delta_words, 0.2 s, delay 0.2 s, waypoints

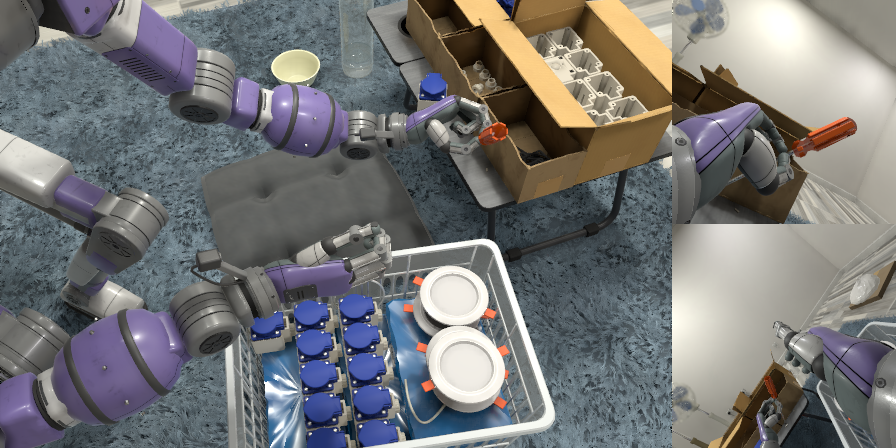R -11 658 476, 41 0 91, 91 0 -41, 0, tips 65 96 79, 23 80 105, 5 84 111, -13 78 106. L 215 784 716, 80 14 -59, -57 50 -65, 0, tips 18 -37 106, 19 -52 108, 6 -45 63, -10 -43 56. Camera 1166, -4 82 58, 100 4 0

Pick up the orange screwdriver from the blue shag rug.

R right 0 tipnear 1t499500500i500500500m500500500r500501500 L left 1 tipaway 0 open 1t502489494i502512491m500501500r500500500
